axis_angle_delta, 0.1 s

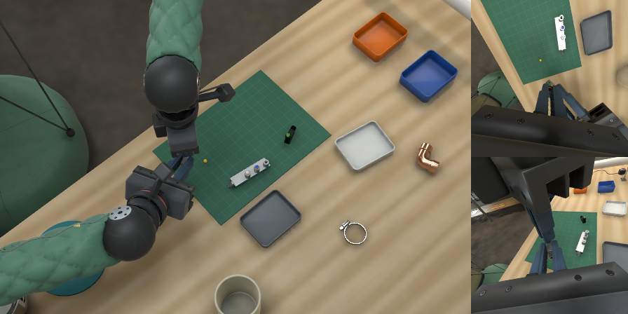R 837 -164 124, 0 89 -45, 100 0 0, 11. L 837 -143 147, 0 0 -100, 52 -85 0, 6. Camera 1171 -609 1201, -21 41 -89, 92 38 -4

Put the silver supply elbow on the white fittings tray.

right position: 0.0 0.0 0.0; rotation: 0.34 0.30 0.89 0.1; gripper: 0.0
left position: 0.0 0.0 0.0; rotation: 0.01 0.02 1.00 5.5; gripper: 0.0
